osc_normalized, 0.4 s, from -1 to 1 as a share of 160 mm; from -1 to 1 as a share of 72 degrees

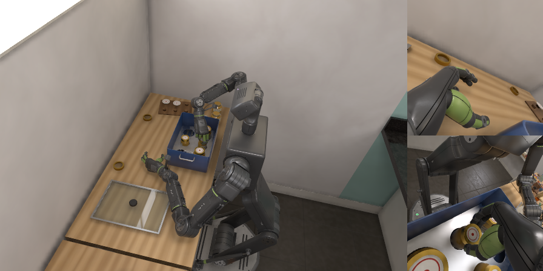R 250 -246 100, -1 0 -100, -48 88 1, 39, tips 14 17 125, 23 71 125, 6 70 125, -10 43 56, -22 42 51. L 492 -74 69, 18 -93 -31, -98 -19 -1, 76, tips 15 -1 124, 23 -92 126, 6 -93 125, -10 -40 66, -22 -39 60. Base. Camera 88 1067 1348, 9 -73 -68, -98 -20 9

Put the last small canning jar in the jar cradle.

[-0.006, 0.001, -0.091, 0.000, 0.000, 0.000, 0.50, 0.000, 0.000, 0.000, 0.000, 0.000, 0.000, 0.000, 0.000, 0.000, 0.000, 0.000, 0.000, 0.000, 0.000, 0.000, 0.000, 0.000, 0.000, 0.000, 0.000, 0.000, -0.59, 0.000, 0.000, 0.000, 0.000, 0.000, 0.000, 0.000, 0.000, 0.000, 0.000, 0.000, 0.000, 0.000, 0.000, 0.000, 0.000, 0.000, 0.000]
